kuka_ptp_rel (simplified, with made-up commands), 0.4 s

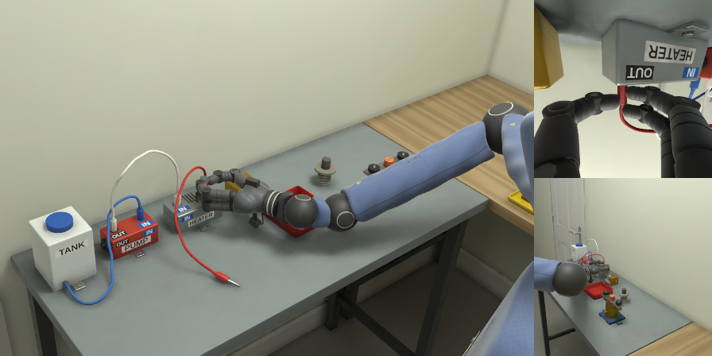R joints 83 50 -115 109 33 -40 -14, 957 -173 89, 96 29 -7, -29 96 2, 5, tips 0 -16 158, 15 13 160, -15 9 160. Torso joints 606. Base. Camera -104 751 1072, 56 -61 -56, -70 -71 6

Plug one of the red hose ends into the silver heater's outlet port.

PTP_REL {A1 -1.19, A2 -0.84, A3 -0.82, A4 -1.37, A5 1.55, A6 0.60, A7 -0.41}
GRIP(0.0)
SET_thumb({thumb_x 0.0, thumb_y 1.1, thumb_z -0.8})
SET_torso({t1 1.1})
